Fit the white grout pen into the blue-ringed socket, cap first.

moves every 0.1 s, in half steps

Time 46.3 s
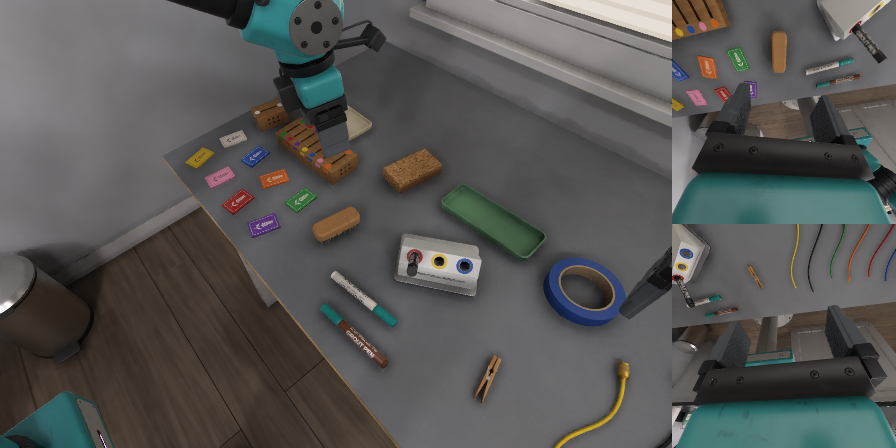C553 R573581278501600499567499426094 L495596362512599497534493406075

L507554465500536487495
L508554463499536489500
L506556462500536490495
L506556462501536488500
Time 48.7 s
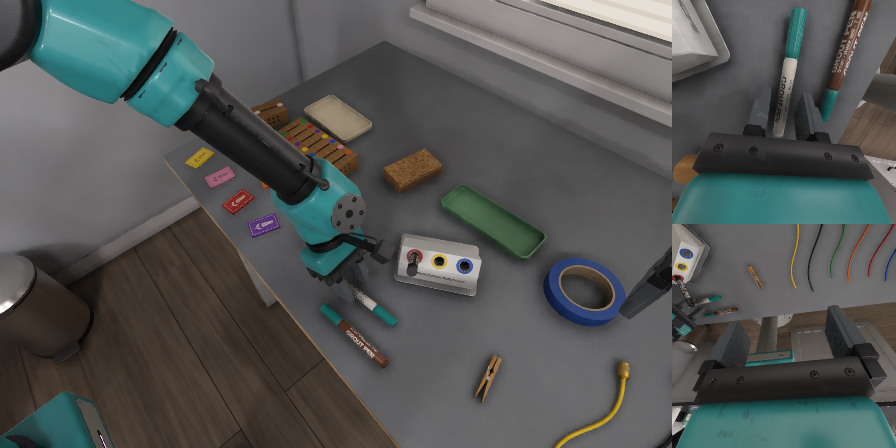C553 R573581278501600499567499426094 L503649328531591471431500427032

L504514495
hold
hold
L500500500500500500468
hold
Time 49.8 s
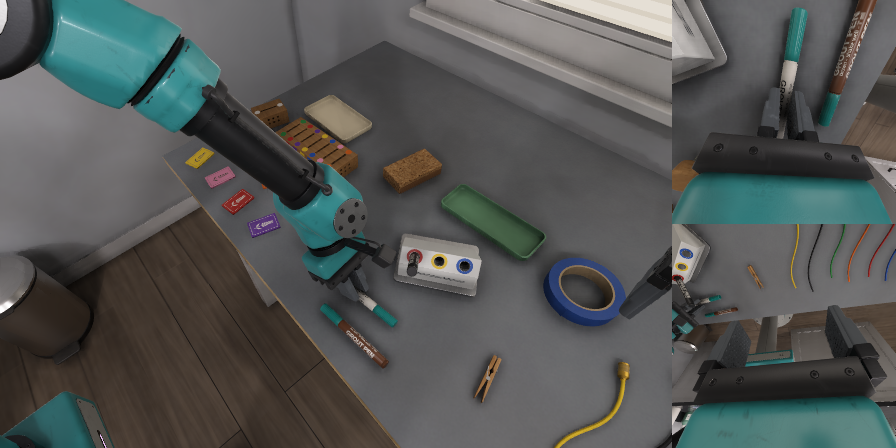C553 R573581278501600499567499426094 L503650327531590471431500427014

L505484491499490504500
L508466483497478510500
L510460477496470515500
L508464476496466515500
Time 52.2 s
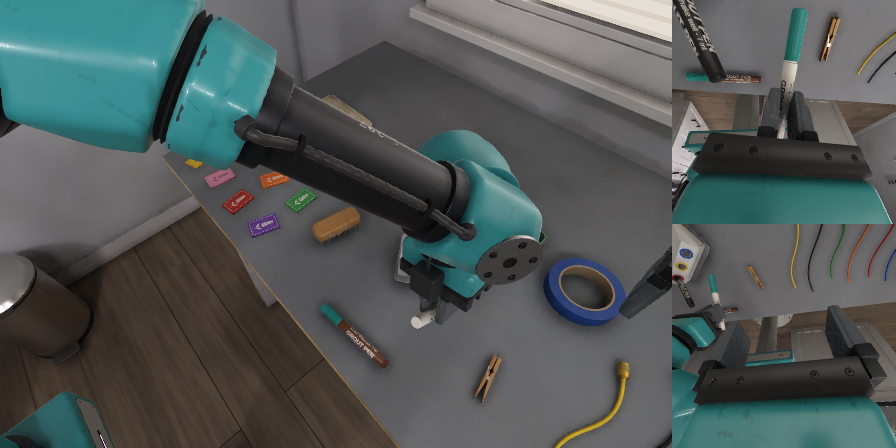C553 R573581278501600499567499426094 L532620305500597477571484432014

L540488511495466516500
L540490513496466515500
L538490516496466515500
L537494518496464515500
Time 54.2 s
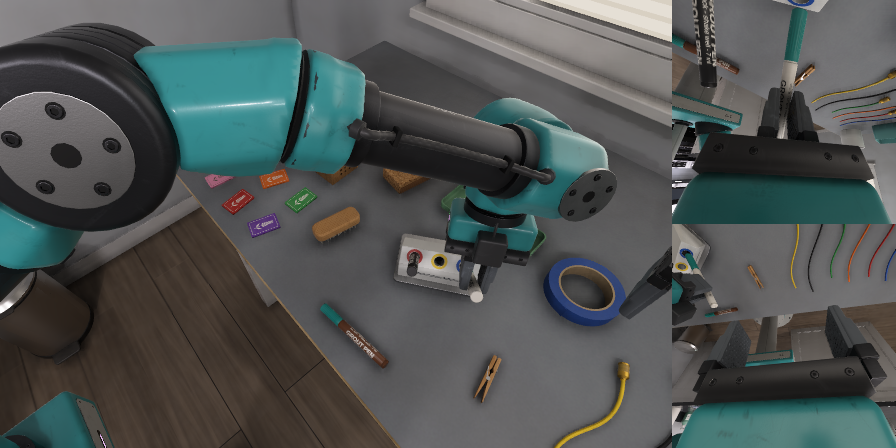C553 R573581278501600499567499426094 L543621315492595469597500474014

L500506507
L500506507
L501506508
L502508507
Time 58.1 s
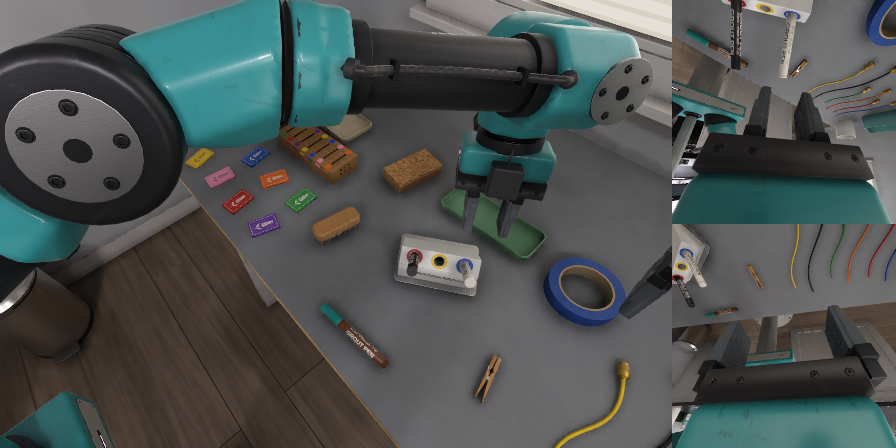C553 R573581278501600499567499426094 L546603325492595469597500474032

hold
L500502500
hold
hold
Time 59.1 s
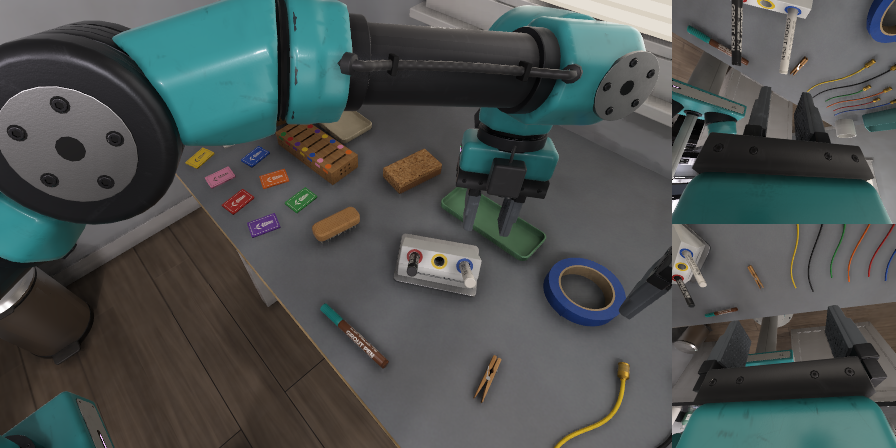C553 R573581278501600499567499426094 L546602325492595469597500474032

done
